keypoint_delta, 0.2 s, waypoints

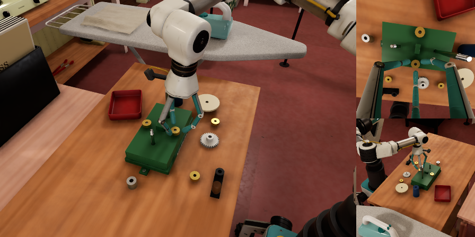R -10 526 496, -10 99 3, 67 4 74, 34, tips 0 -24 200, 20 12 199, -20 12 200. Camera 598, -1 70 71, 100 1 0

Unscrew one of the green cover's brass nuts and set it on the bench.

R499500500490497549514502452t500500500i500500500m500500500
